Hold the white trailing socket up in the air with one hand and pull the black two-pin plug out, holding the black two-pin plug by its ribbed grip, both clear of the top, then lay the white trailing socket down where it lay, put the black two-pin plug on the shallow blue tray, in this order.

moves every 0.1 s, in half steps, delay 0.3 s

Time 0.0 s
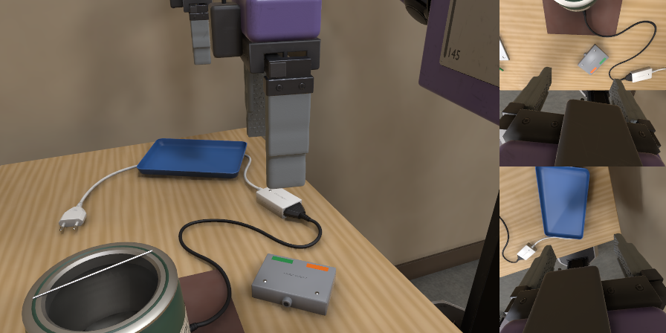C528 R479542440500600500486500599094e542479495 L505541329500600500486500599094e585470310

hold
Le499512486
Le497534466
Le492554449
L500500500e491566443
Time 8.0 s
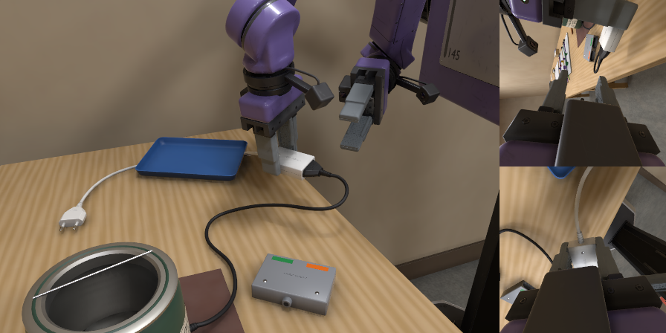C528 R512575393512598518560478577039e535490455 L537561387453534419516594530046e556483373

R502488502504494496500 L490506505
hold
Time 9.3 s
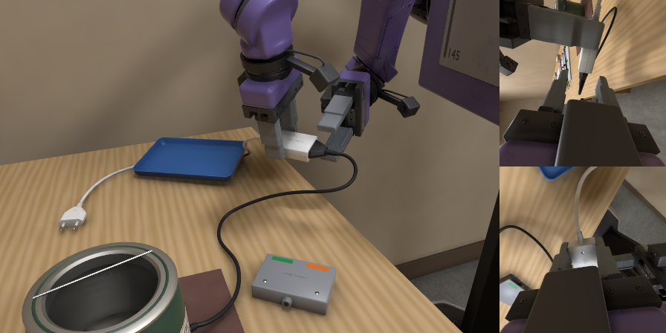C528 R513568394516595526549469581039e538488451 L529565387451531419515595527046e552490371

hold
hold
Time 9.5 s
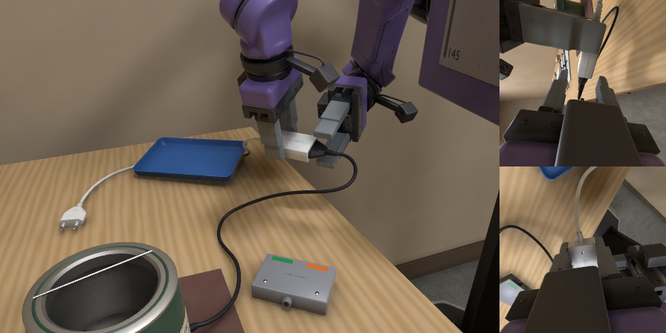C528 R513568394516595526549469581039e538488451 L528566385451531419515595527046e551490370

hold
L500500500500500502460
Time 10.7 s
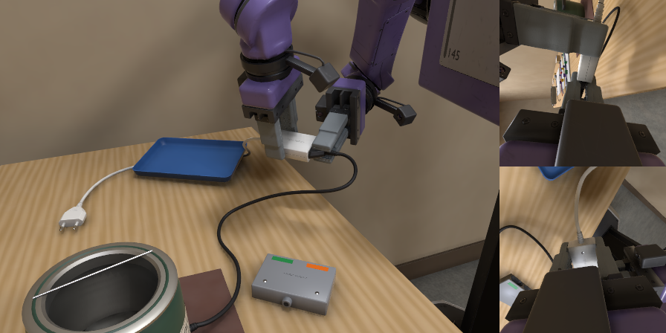C528 R513568394516595526549469581039e538488451 L527567383451531419515595527013e551490369

L538502477
L546502472
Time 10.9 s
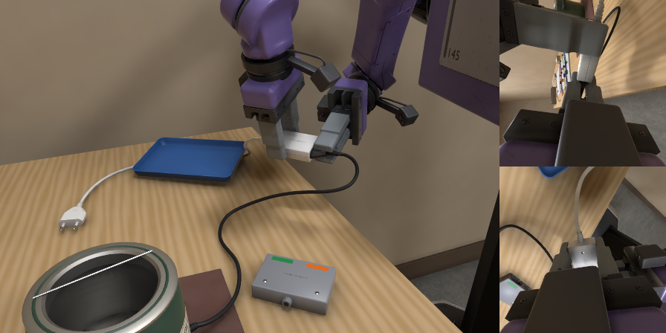C528 R514568394517595526549469581039e538488451 L527566383450531419515595527013e551490369

L549500470e508484499
L546500472e506486498
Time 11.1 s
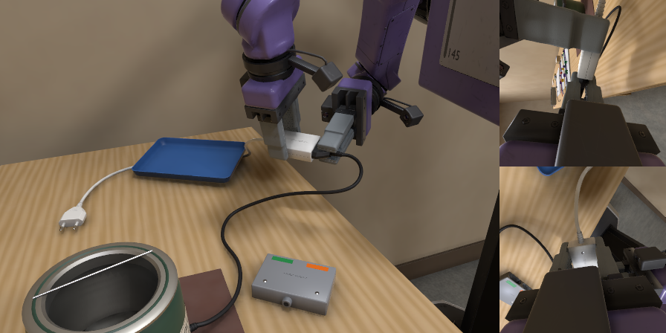C528 R514568393517595526549469582039e538488451 L528566382450531419515595527013e551489369

L540500475e504490498
L525500484
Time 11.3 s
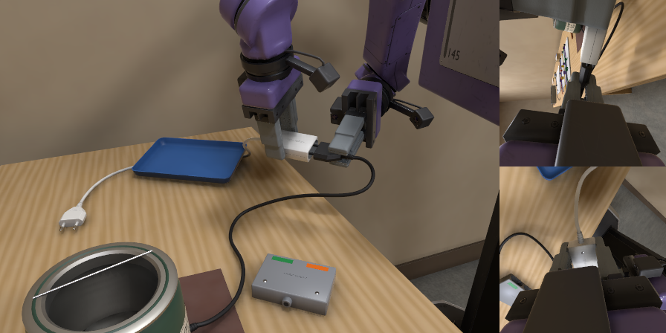C528 R513568394516595526549469581039e538488451 L533567380450531419515595527013e552488369

hold
hold
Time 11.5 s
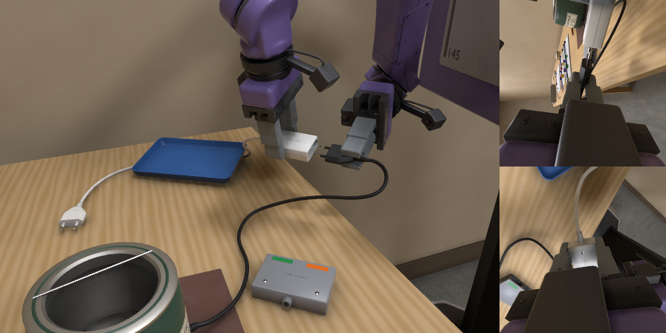C528 R513568394516595526549469581039e538488451 L536567378450531419515595527013e553486368

hold
hold
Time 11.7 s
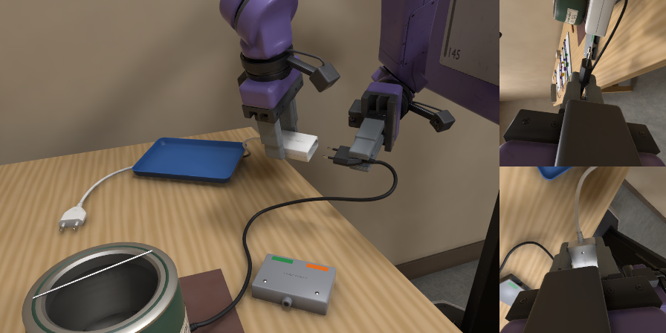C528 R513568394516595526549469581039e538487451 L538567376450531419515595527013e553486368

R498506498498504504500 L502498500
R496516496494510506500
R491532493489520511500 L502494500
R487546489483528517500 L500492500
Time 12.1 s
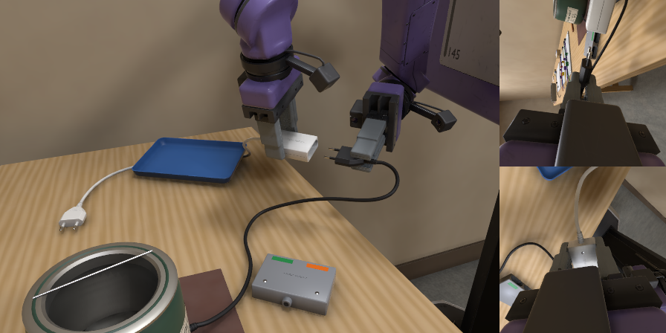C528 R513568394516595526549469581039e537487451 L539567376451531419515595527013e553485368

R485556487478534520500 L500490500
R483562485476538522500 L500490500
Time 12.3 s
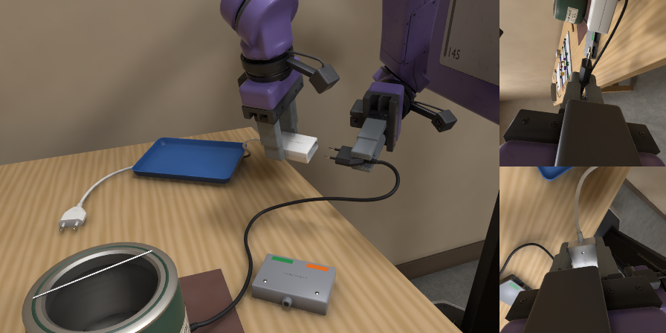C528 R513569394515596525551470581039e537488452 L539567376451531419515595527013e553485368

R483562485476538522500e485516533 L500490500
R483560487476536520500e488516527 L500490502
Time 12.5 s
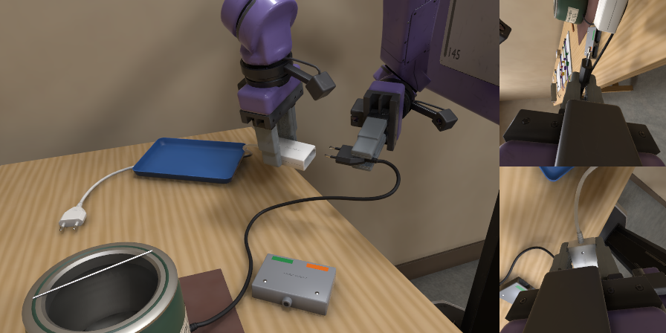C528 R512572393514597521557475578039e536489454 L539566376451531419515595527013e553485368

R487556489481530517500 L500490500
R491550491485522511500 L500490500
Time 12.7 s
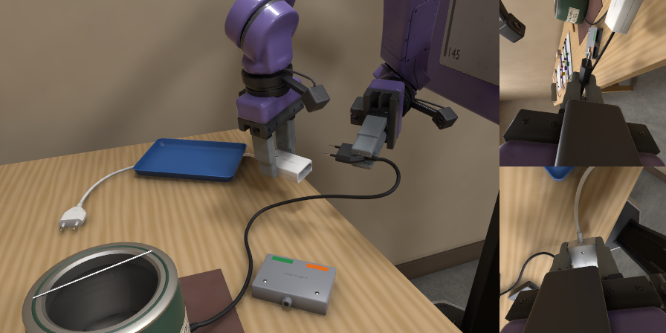C528 R511577392510599514566483574039e534490457 L539565376451531419515595527013e554484368

R494538496491512507500 L500492500
R498526498 L500494500
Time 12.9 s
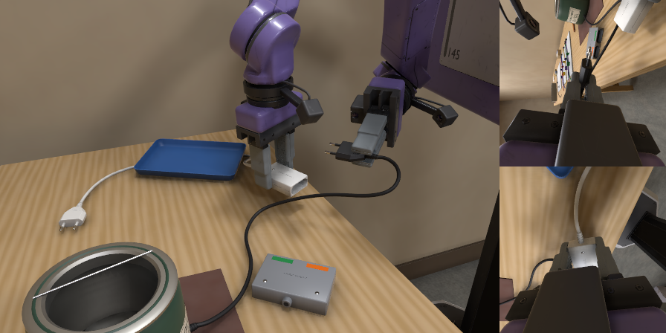C528 R510581391505600507574492567039e533492459 L539565376451531419515595527013e554484367

R498514500
R500506500
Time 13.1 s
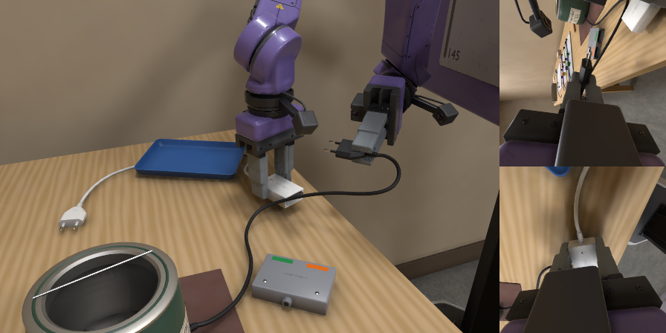C528 R509586390502600502578498562039e533493460 L539564376451531419515595527013e554483367

L502498500
hold
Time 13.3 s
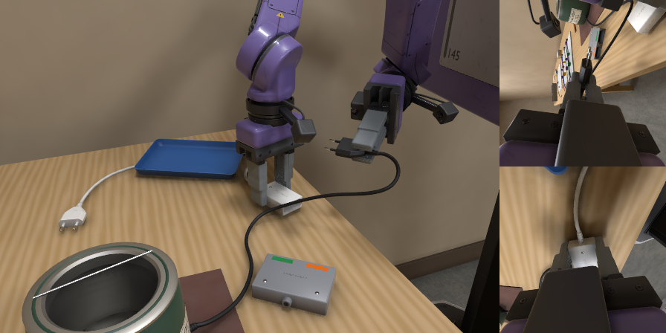C528 R508588390500600500580500560039e532494460 L539563376451531419515595527013e555483367

hold
hold
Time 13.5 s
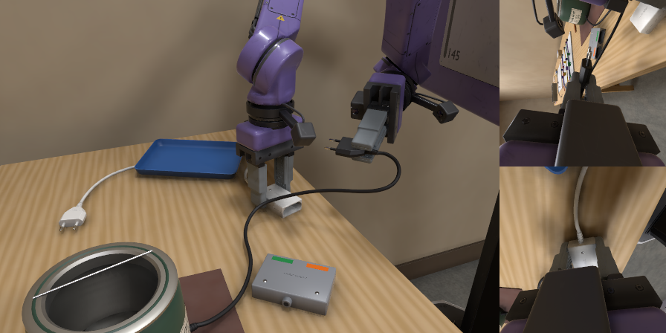C528 R508589390500600500580500560039e532495460 L539563376451531419515595527013e555482367

R500500500
R500500500500500500517
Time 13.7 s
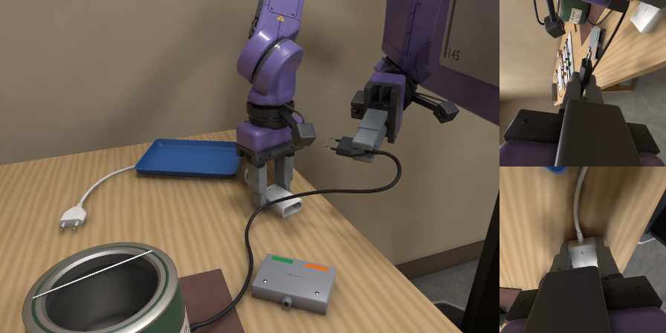C528 R508589390500600500580500560039e532495460 L539563376451531419515595527013e555482367

hold
hold
hold
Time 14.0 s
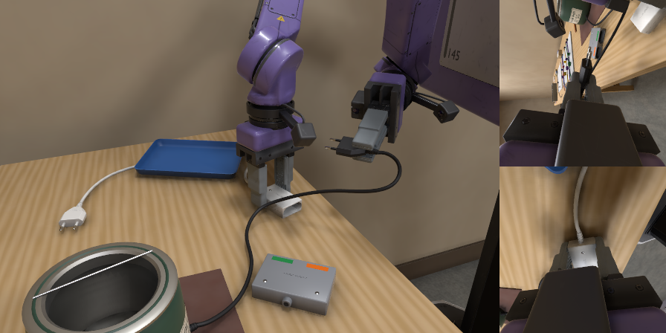C528 R508589390500600500580500560039e532495460 L539563376451531419515595527013e555482367

hold
hold
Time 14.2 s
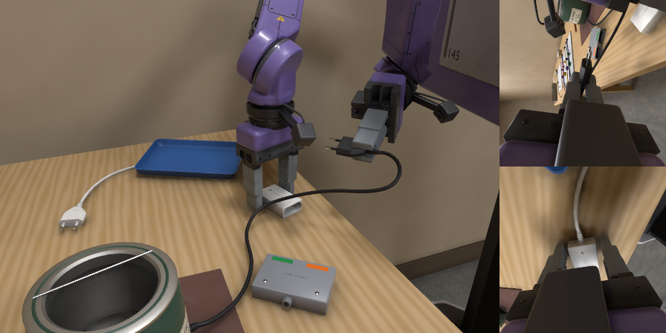C528 R508589390500600500580500560056e532495460 L539563376451531419515595527013e555482367

R500490500
R502480500
R506460500502496498500
R514446499504490494500
R526436498509480491500
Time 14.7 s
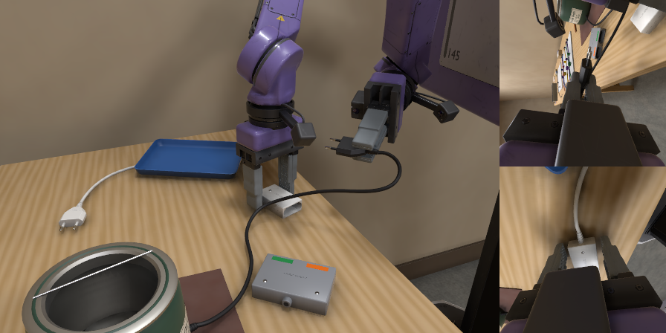C528 R508589390500600500580500560056e532495460 L539563376451531419515595527013e555482367

R537432495513472487500
R544432496517466485500
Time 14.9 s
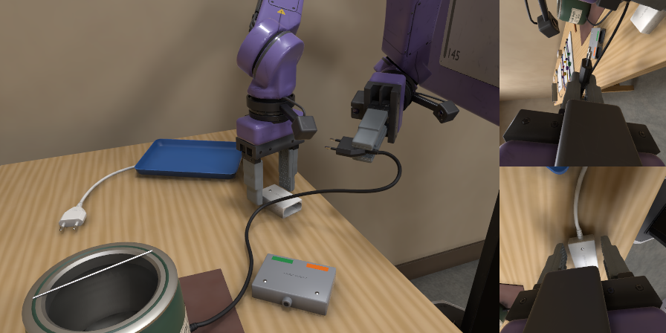C528 R509586390500600500579500561056e532493460 L539563376451531419515595527013e555482367

R549432494519462483500
R551434494519462483500 L500496498498500502500
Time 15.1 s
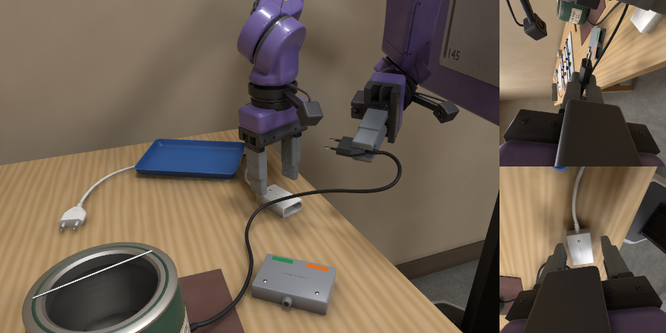C528 R510582390502600502577497563056e533491461 L539563376451531419515595527013e555482367

R549436494517464483500 L500494498494500504500
R547446490513470487500 L498490502490500505500
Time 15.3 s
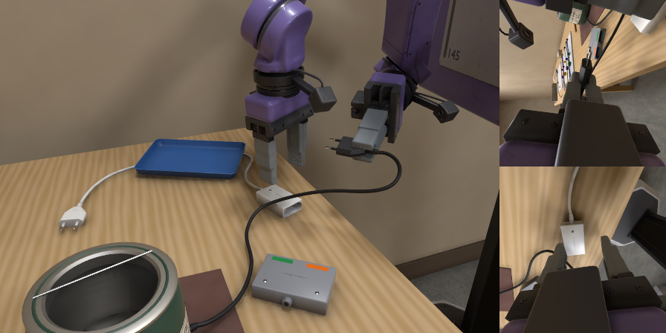C528 R514575389506600508569490571056e535489459 L539563376451531419515595527013e555482367

R545458488511478489500 L492490505488500505500
R543472483 L485492513
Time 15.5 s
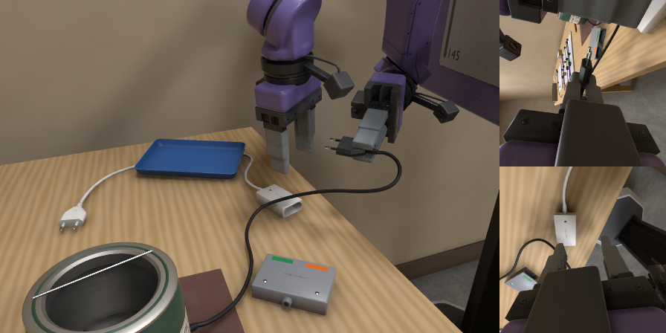C528 R517571389508599512563485576056e536487457 L539563376451531419515595527013e555482367

R540482481e516486477 L477494514
R532490482 L477496514
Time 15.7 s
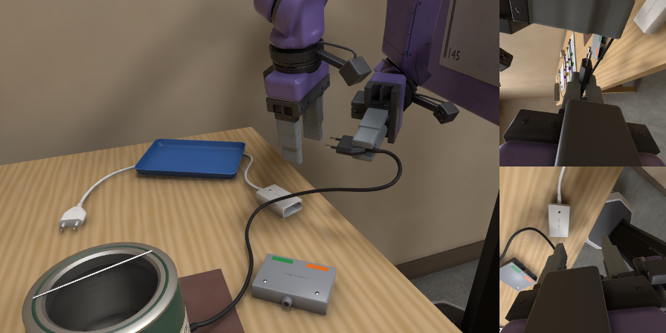C528 R521567388511598517555480581056e538485455 L539562376450528418514596525013e556482369

R523494486 L481498511
L489500507
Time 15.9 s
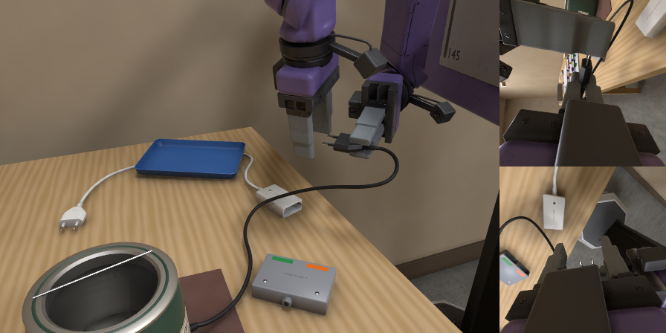C528 R524564387512597520551477583056e539484453 L538562377450525417513597522013e557482371

hold
hold
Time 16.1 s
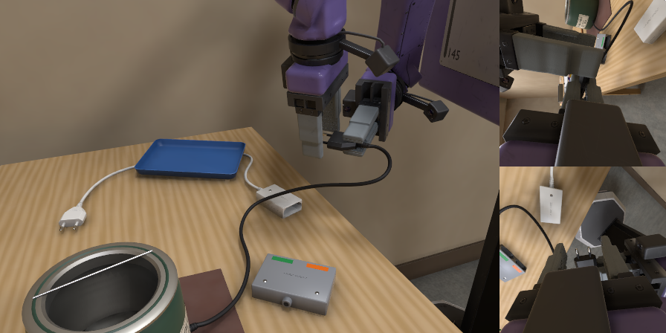C528 R527563386513597521550476583056e541483451 L536561378450524417512597521013e556482372

hold
hold
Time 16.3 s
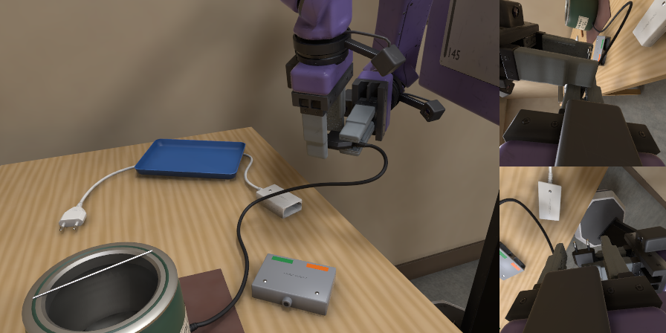C528 R528563385513597521550476583056e541482450 L535561378450524417513597521013e556482372

R500500500500498500460
R500500500500498500460
R500500500500500500465
